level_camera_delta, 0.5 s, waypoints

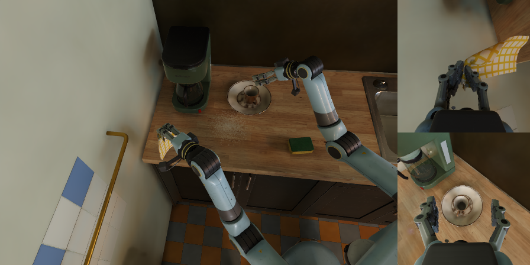R 228 820 786, -49 65 58, 76 0 65, 104. L -170 753 475, -64 30 71, 20 95 -23, 3. Camera 1034, -5 85 52, 100 6 0

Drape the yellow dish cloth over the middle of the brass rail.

R500499500500500500500 L486377408501471502497
